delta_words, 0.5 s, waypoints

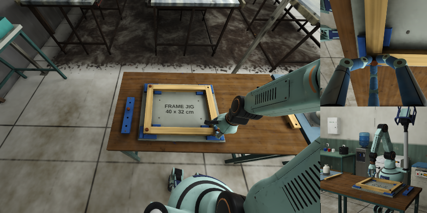R 295 611 199, 3 100 1, 49 -3 87, 11, tips 0 -12 145, 12 8 145, -12 7 145. Base. Camera 669, 0 87 48, 100 0 0

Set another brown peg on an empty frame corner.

R down 2 tipaway 0 open 1t500498500i501501500m499501500 B500500500
